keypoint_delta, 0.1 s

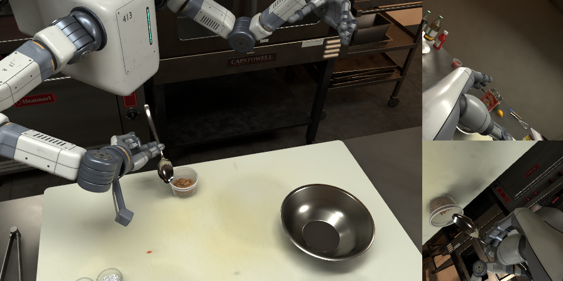R -116 623 636, 70 20 68, -64 60 48, 0, tips 16 39 124, 24 51 125, 6 52 125, -11 43 56, -22 42 51. L 231 393 784, -58 13 -81, -80 11 59, 96, tips 15 12 123, 21 -106 124, 4 -106 125, -13 -107 122, -28 -104 102. Camera 785, 1 69 73, 100 -1 0

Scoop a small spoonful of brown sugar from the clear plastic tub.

R517514523509470491511467496t502517493i498492497m499494496r500500500l501500501 L500500500
